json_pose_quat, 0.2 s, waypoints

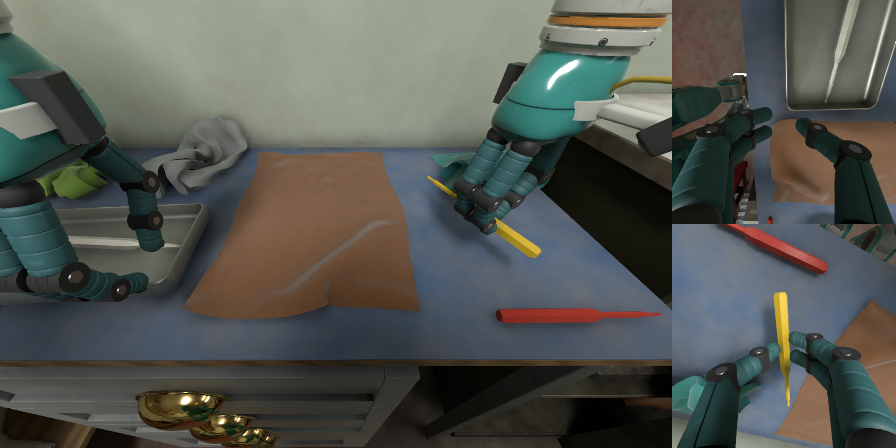R 393 -171 879, 0 0 -100, -42 91 0, 8, tips 0 -12 145, 12 13 147, -12 13 146. L 319 170 893, 1 0 -100, 100 0 1, 25, tips 0 22 146, 12 -21 146, -12 -21 146. Base. Head 0 43. Camera 191 0 1049, 73 0 -68, 0 -100 0
{"right": {"position": [0.393, -0.171, 0.879], "rotation": [0.001, -0.215, 0.977, -0.001], "gripper": 0.008, "thumb": [0.000, -0.012, 0.145], "index": [0.012, 0.013, 0.147], "middle": [-0.012, 0.013, 0.146]}, "left": {"position": [0.319, 0.170, 0.893], "rotation": [0.005, 0.708, 0.706, 0.003], "gripper": 0.025, "thumb": [0.000, 0.022, 0.146], "index": [0.012, -0.021, 0.146], "middle": [-0.012, -0.021, 0.146]}, "base": [0.000, 0.000, 0.000], "head": [-0.001, 0.749]}

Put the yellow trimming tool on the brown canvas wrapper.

{"right": {"position": [0.392, -0.153, 0.881], "rotation": [0.001, -0.278, 0.961, -0.001], "gripper": 0.000, "thumb": [0.000, -0.003, 0.141], "index": [0.012, 0.005, 0.144], "middle": [-0.012, 0.006, 0.144]}, "left": {"position": [0.325, 0.184, 0.896], "rotation": [0.004, 0.709, 0.706, 0.003]}}
